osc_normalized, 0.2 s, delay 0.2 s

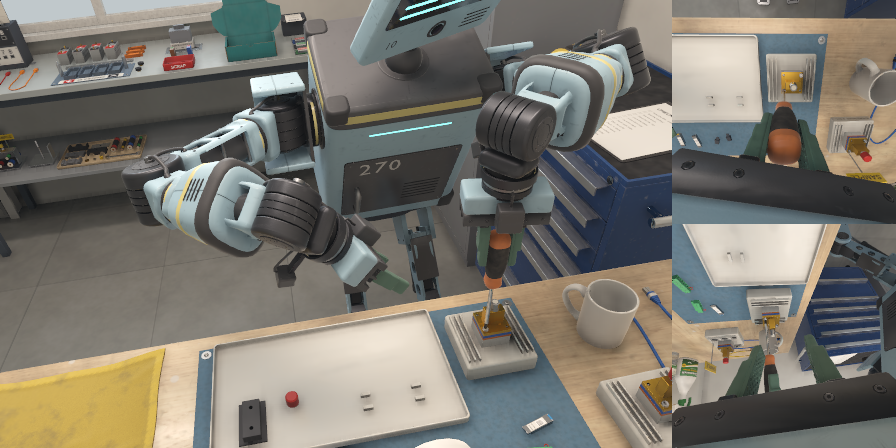R 516 -148 225, -16 64 -75, -97 -23 0, 50. L 536 8 237, 0 1 -100, 26 96 1, 29. Base. Camera 1041 -293 740, -78 11 -61, 20 98 -7

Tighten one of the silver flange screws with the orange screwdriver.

[0.000, 0.000, 0.000, 0.000, 0.000, 0.000, 0.10, 0.001, -0.006, 0.000, 0.012, 0.004, -0.707, 0.99, 0.000, 0.000, 0.000]
